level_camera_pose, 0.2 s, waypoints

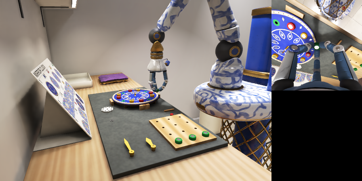R 95 257 857, 0 100 -1, 27 -1 -96, 15, tips 0 -16 146, 14 8 146, -12 8 146. Base. Camera 1176, -1 29 96, 100 4 0
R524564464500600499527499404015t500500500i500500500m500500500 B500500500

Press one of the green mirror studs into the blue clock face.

R519564478499600500527500404000t500518490i478487486m521487486
